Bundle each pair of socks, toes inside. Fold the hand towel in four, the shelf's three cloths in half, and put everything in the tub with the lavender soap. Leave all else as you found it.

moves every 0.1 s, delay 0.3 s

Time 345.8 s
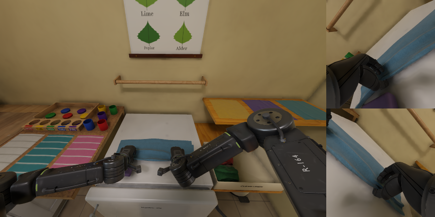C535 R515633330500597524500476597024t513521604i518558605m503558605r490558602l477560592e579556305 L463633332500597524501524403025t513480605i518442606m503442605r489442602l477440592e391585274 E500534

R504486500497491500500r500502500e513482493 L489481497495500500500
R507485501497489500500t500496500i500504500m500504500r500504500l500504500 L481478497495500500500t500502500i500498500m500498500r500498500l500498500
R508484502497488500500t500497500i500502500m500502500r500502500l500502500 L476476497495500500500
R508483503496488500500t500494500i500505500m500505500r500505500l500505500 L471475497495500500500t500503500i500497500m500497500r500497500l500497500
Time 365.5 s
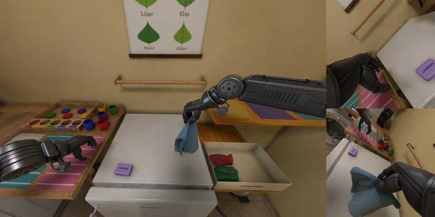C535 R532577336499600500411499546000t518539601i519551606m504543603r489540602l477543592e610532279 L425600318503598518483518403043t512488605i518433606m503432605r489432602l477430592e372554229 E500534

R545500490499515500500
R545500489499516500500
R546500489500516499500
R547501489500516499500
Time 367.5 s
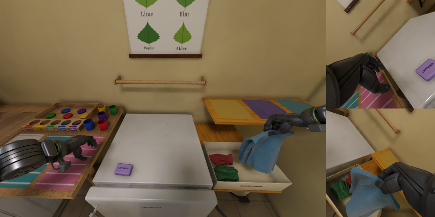C535 R610581323499600500481500598000t518540601i520551606m504543603r489540602l477543592e631563232 L425600318502598518483518403043t512488605i518433606m503432605r489432602l477430592e372554230 E500534

R541518498500511499500
R529513498500508499500
hold
hold
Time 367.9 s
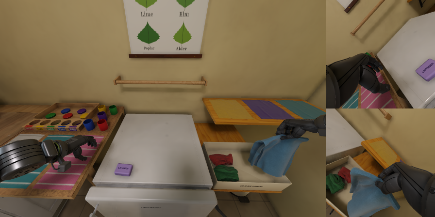C535 R623586323499600500493500600000t518540601i520551606m504543603r489540602l477543592e631565229 L425600318502598518483518403043t512488605i518433606m503432605r489432602l477430592e372554230 E500534

R500499499
hold
hold
hold
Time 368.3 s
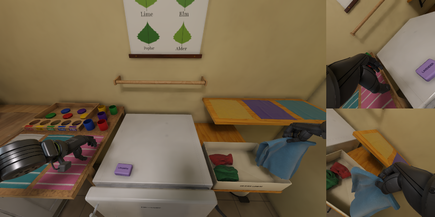C535 R631589322499600500500500600000t518540601i520551606m504543603r489540602l477543592e630566228 L425600318502598518483518403043t512488605i518433606m503432605r489432602l477430592e372554230 E500534

hold
hold
R499499499
hold
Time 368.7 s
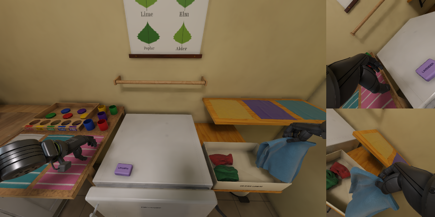C535 R631589322500600500500500600000t518540601i520551606m504543603r489540602l477543592e631566228 L425600318502598518483518403043t512488605i518433606m503432605r489432602l477430592e372554230 E500534

R499499499
hold
hold
hold
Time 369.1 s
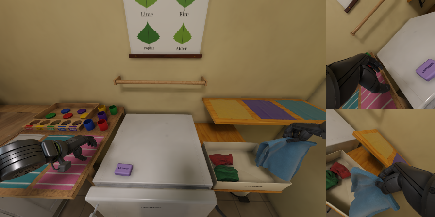C535 R631589323500600500500500600000t518540601i520551606m504543603r489540602l477543592e631566228 L425600318502598518483518403043t512488605i518433606m503432605r489432602l477430592e372554230 E500534

hold
hold
hold
hold
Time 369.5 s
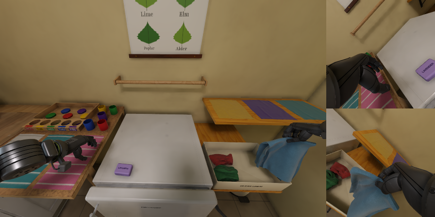C535 R630589322500600500500500600000t518540601i520551606m504543603r489540602l477543592e631566228 L425600318502598518483518403043t512488605i518433606m503432605r489432602l477430592e372554230 E500534

hold
hold
hold
hold
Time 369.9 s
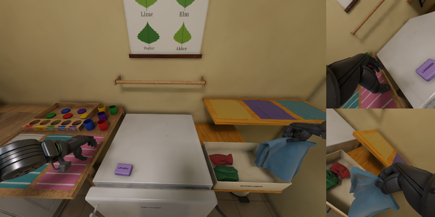C535 R630589323500600500500500600000t518540601i520551606m504543603r489540602l477543592e631566228 L425600318502598518483518403043t512488605i518433606m503432605r489432602l477430592e372554230 E500534

hold
hold
hold
hold
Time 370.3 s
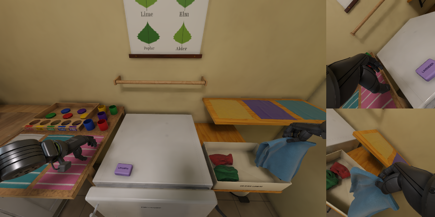C535 R630589323500600500500500600000t518540601i520551606m504543603r489540602l477543592e631566228 L425600318502598518483518403043t512488605i518433606m503432605r489432602l477430592e372554230 E500534

hold
hold
hold
hold
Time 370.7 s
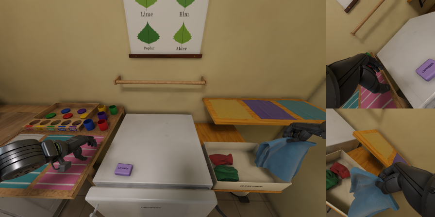C535 R630589322500600500500500600000t518540601i520551606m504543603r489540602l477543592e631566228 L425600318502598518483518403043t512488605i518433606m503432605r489432602l477430592e372554230 E500534

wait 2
R500504506
R500509512
R499513514
R499515510
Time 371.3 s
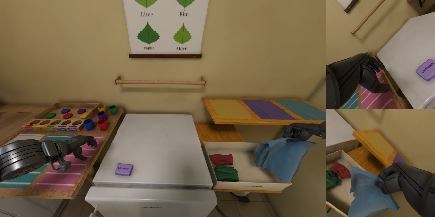C535 R630589322500600500500500600000t518540601i520551606m504543603r489540602l477543592e631566228 L425600318502598518483518403043t512488605i518433606m503432605r489432602l477430592e372554230 E500534

R499518503
R500520497
R499519492
R500516490
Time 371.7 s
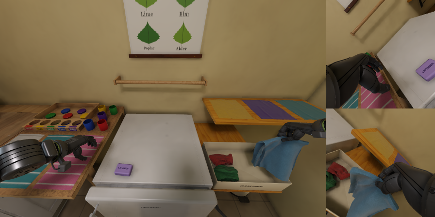C535 R630593327500600500500500600000t518540601i520551606m504543603r489540602l477543592e631564230 L425600318502598518483518403043t512488605i518433606m503432605r489432602l477430592e372554230 E500534

R499512486499500500500e498512490
R499509484498500500500
R500506480
R500505478497500500500
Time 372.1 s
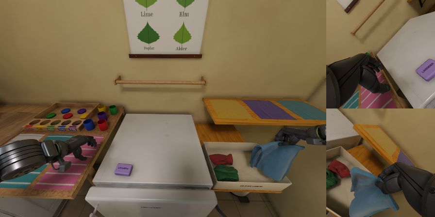C535 R630600325500600500500500600000t518540601i520551606m504543603r489540602l477543592e631566228 L425600318502598518483518403043t512488605i518433606m503432605r489432602l477430592e372554230 E500534

R500504476497500500500
R499505476497500500500
R499506476497500500500e496505483
R499507478497500500500
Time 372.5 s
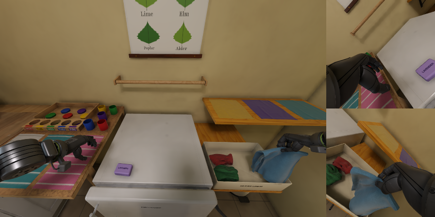C535 R630602319500600498500502600000t518540601i520551606m504543603r489540602l477543592e630570224 L425600318502598518483518403043t512488605i518433606m503432605r489432602l477430592e372554230 E500534

R500510482496500500500
R500512487
R500516494
R500518499499500500500
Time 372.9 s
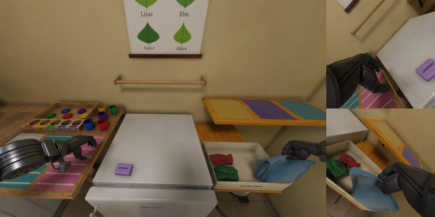C535 R630605312500600495500505600000t518540601i520551606m504543603r489540602l477543592e628572218 L425600318502598518483518403043t512488605i518433606m503432605r489432602l477430592e372554230 E500534

R500514501
R500508501
hold
hold
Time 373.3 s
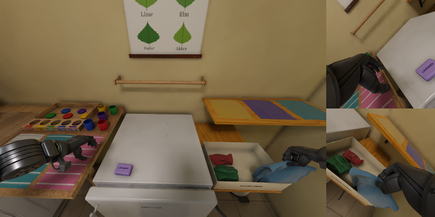C534 R630610309500600492500508600000t518540601i520551606m504543603r489540602l477543592e628573216 L425600318502598518483518403043t512488605i518433606m503432605r489432602l477430592e372554230 E500534

R499499499
hold
hold
hold
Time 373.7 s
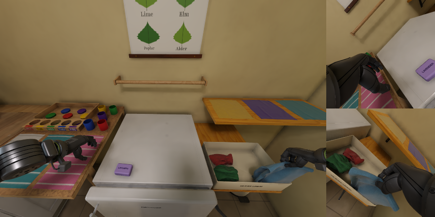C535 R630612309500600492500508600000t518540601i520551606m504543603r489540602l477543592e628572216 L425600318502598518483518403043t512488605i518433606m503432605r489432602l477430592e372554230 E500534

hold
R500500500
R499503506
R499506512
R498509517
R499510518
R498511518
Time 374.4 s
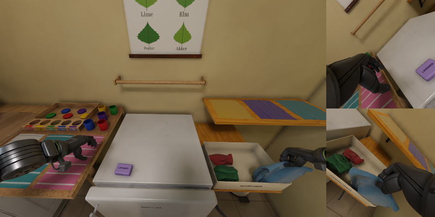C534 R630612311500600492500508600000t518540601i520551606m504543603r489540602l477543592e628572217 L425600318502598518483518403043t512488605i518433606m503432605r489432602l477430592e372554230 E500534

R499511517
R498512517e504485519
R499512517e504482520
R498513517501500500500
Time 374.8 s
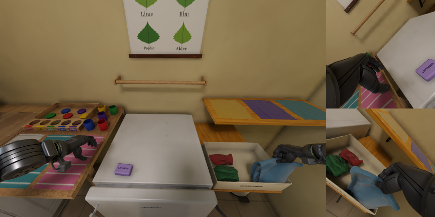C535 R630616317500600491500509600000t518540601i520551606m504543603r489540602l477543592e630569222 L425600318502598518483518403043t512488605i518433606m503432605r489432602l477430592e372554230 E500534

R498513517
R498513516502500500500
R498514515
R499514515502500500500
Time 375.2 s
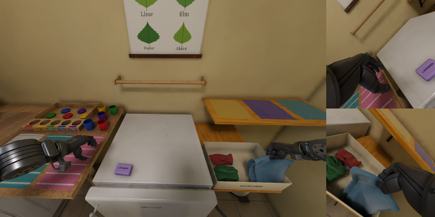C535 R629620323499600492500508600000t518540601i520551606m504543603r489540602l477543592e631563229 L425600318502598518483518403043t512488605i518433606m503432605r489432602l477430592e372554230 E500534

R499514515502500499500
R499514516
R499514516502500500500
R499514516502500500500
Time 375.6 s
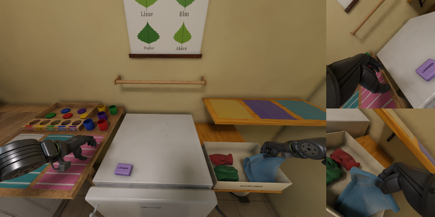C535 R629626329499600493500507600000t518540601i520551606m504543603r489540602l477543592e631560237 L425600318502598518483518403043t512488605i518433606m503432605r489432602l477430592e372554230 E500534

R499514515503500500500
R499515515504500500500
R499515514504500500500e497503517 Le499500500
R499514515504500500500e495504517
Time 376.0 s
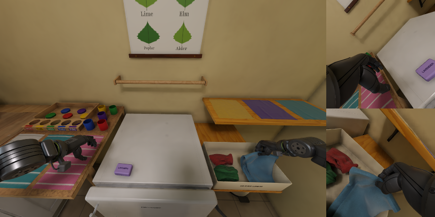C535 R629630334500600495499505600000t518540601i520551606m504543603r489540602l477543592e631559243 L425600318502598518483518403043t512488605i518433606m503432605r489432602l477430592e372554229 E500534

R499515514504501500500e495507517
R499515515504501500500e495506517
R499516514504500500500e495505518
R499515514504500499500e494504519
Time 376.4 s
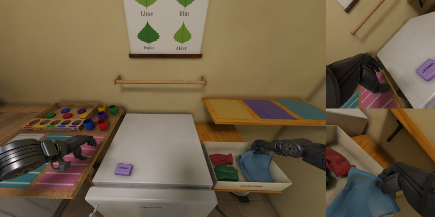C535 R629636340499600500500500600000t518540601i520551606m504543603r489540602l477543592e629559250 L425600318502598518483518403043t512488605i518433606m503432605r489432602l477430592e372553229 E500534

R500514513504500499500 Le500503501
R500509509
R500505505502500500500
hold
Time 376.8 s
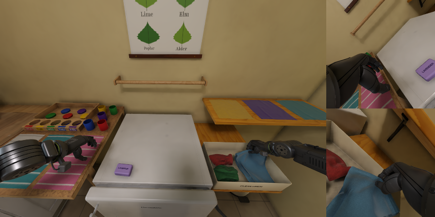C535 R628642345500600503500497600000t518540601i520551606m504543603r489540602l477543592e628561255 L425601318502598518483518403043t512488605i518433606m503432605r489432602l477430592e372554229 E500534

hold
hold
hold
R500503502501500500500
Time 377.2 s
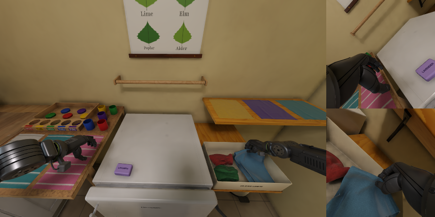C535 R629643347500600505500495600000t518540601i520551606m504543603r489540602l477543592e627562257 L425600318502598518483518403043t512488605i518433606m503432605r489432602l477430592e372554229 E500534

R500506506502500500500
R501508509503500500500
R501508510504500500500
R501509510504500500500
R501510509504500500500
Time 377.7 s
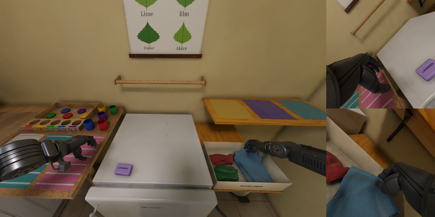C535 R629645349500600507500493600000t518540601i520551606m504543603r489540602l477543592e626563259 L425600318502598518483518403043t512488605i518433606m503432605r489432602l477430592e372554229 E500534

R501510509504500500500
R501511508
R501511508504500500500
R501511507504500499500
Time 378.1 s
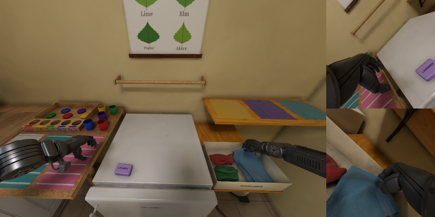C535 R629648352499599511500489599000t518540601i520551606m504543603r489540602l477543592e625565262 L425600318502598518483518403043t512488605i518433606m503432605r489432602l477430592e372554229 E500534

R501512506504500499500
R501512505504501500500
hold
R500505502
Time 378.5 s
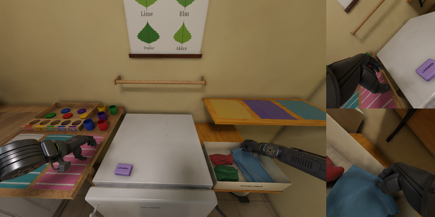C535 R629652355500599515499485599000t518540601i520551606m504542603r489540602l477543592e623570264 L425600318502598518483518403043t512488605i518433606m503432605r489432602l477430592e372554229 E500534

hold
hold
R500499499
hold
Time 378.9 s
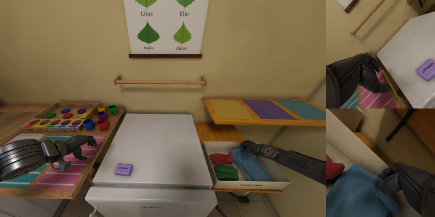C535 R630655356499598518500482598000t518540601i520551606m504542603r489540602l477543592e622574265 L425600318502598518483518403043t512488605i518433606m503432605r489432602l477430592e372554229 E500534

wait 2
Rt500524485i497477489
Rt498514492i497484493m500500499r500505500l499504500
Rt496495500i498497497m500508501r500509500l499508500
Rt496483503i500505499m500510501r499518501l500514500
Rt496480504i501506500m500512502r500513500
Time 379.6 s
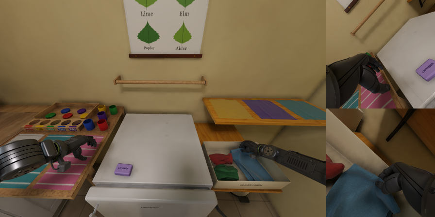C535 R630655356500598518500482598000t517540601i518551606m504542603r489540602l477543592e622574265 L425600318502598518483518403043t512488605i518433606m503432605r489432602l477430592e372554229 E500534

Rt497482503i501507500m500513502l501508500
Rt499493501i500503500m500511502l501504500
Rt500499500m500509501l500502500
Rt500502500
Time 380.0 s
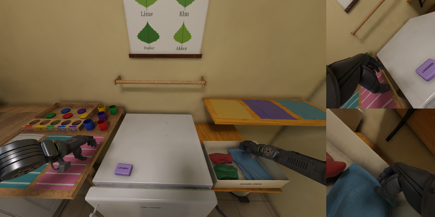C535 R630655356500598518500482598017t513525604i518555605m504552604r489556603l476556592e622574265 L425600318502598518483518403043t512488605i518433606m503432605r489432602l477430592e372554229 E500534

Rm499503500
Rm499501500
Rm499499500
Rm500497500
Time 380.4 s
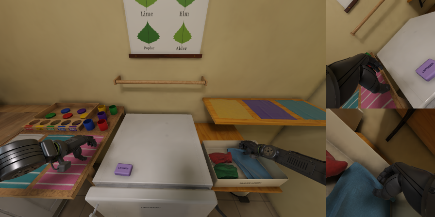C535 R630655356500598518500482598025t513521605i517557605m503562606r489557602l477559592e622574265 L425600318502598518483518403043t512488605i518433606m503432605r489432602l477430592e372554229 E500534

Rm501496500
Rm501496500
hold
R500497499
R500494500
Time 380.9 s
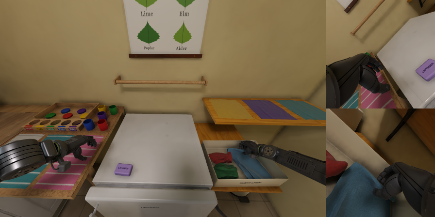C535 R630655356500598518500482598024t513522605i517557605m503559606r489557602l477559592e622574265 L425600318502598518483518403043t512488605i518433606m503432605r489432602l477430592e372554229 E500534

R500489501
R499486501
R499485501
R500484501
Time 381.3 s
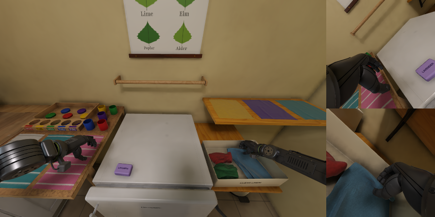C535 R630654356500598518500482598023t513522605i517557605m504557606r489557602l477559592e622573265 L425600318502598518483518403043t512488605i518433606m503432605r489432602l477430592e372554229 E500534

R500483501t500499500m500501500r500501500l500501500e502487501
R500481500
R500480500i500501500r500501500l500502500
R499478498t500499500m500501500r500501500
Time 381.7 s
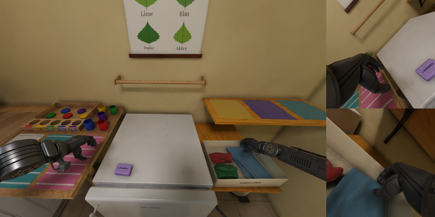C535 R630649357500598518500482598023t513522605i517557605m504557606r489557602l477559592e623570265 L425600318502598518483518403043t512488605i518433606m503432605r489432602l477430592e372554229 E500534

R499476496t500498500i500503500m500502500r500502500l500503500
R497474491t500498500
R497472484t500497500i500504500m500503500r500503500l500503500
R495469478t500497500
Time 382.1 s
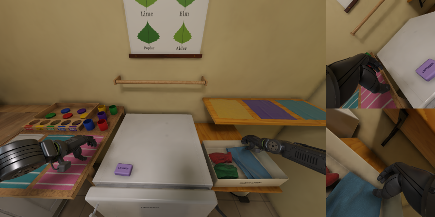C535 R630641357500598518500482598026t512520605i518558605m504558606r489559602l477561592e625564263 L425600318502598518483518403043t512488605i518433606m503432605r489432602l477430592e372554229 E500534

R495466471t500496500i500503500m500504500r500504500l500503500
R493464467
R494469470
hold
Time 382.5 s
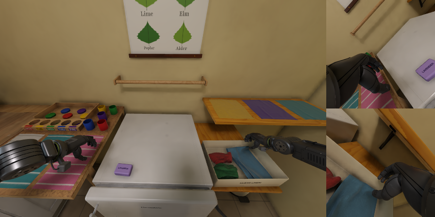C535 R629633352500598518500482598031t512517605i518562605m504561606r489562602l477564592e627560257 L425600318502598518483518403043t512488605i518433606m503432605r489432602l477430592e372554229 E500534

hold
R499498498
hold
hold
